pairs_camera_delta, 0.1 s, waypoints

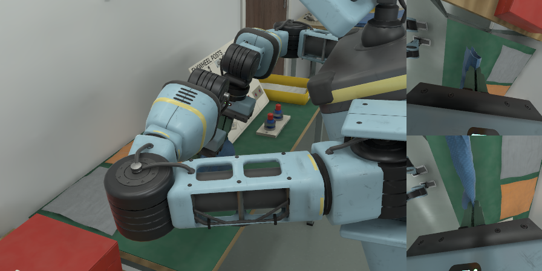R 49 0 1103, -19 81 55, -90 -37 25, 2. L -32 80 956, -19 82 54, -89 -38 25, 2. Base. Camera 721, -4 -89 -46

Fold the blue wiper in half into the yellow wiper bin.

R: position x=-1 y=+0 z=+1 grip=+1 | L: position x=+0 y=+0 z=+1 rotation rx=+0.0 ry=+0.0 rz=+0.0 grip=+1 | base forward=-8 left=-19 turn_left=+0.8
